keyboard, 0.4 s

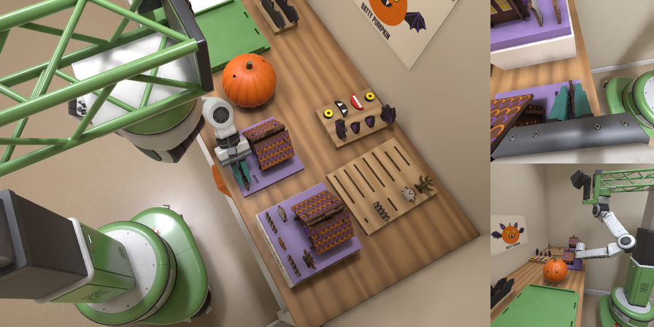R -8 1021 355, 32 71 -63, -89 0 -45, 15. Base. Camera 1076, 0 93 37, 100 0 0

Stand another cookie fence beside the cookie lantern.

> a13 r51 w26
